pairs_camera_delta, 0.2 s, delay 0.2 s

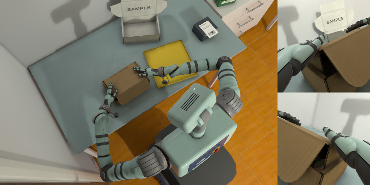R 29 -82 1527, -54 56 63, -78 -62 -11, 29, tips 54 83 64, 22 121 81, 4 129 86. L -135 28 1491, 51 -13 85, 25 97 0, 29, tips 54 -82 65, 23 -120 81, 4 -127 88. Base. Camera 2256, -2 -34 -94

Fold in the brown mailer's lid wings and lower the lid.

R: position x=+0 y=+0 z=+0 rotation rx=-0.1 ry=+0.0 rz=+0.0 grip=-3 thumb thumb_x=-7 thumb_y=+4 thumb_z=-1 index index_x=+0 index_y=+0 index_z=+1 middle middle_x=+0 middle_y=-1 middle_z=+1 | L: position x=-1 y=+0 z=+1 rotation rx=-0.2 ry=+0.1 rz=-0.1 grip=-5 thumb thumb_x=-7 thumb_y=-6 thumb_z=-3 index index_x=+0 index_y=+0 index_z=+0 middle middle_x=-1 middle_y=-2 middle_z=-3 | base forward=+0 left=+0 turn_left=+0.0
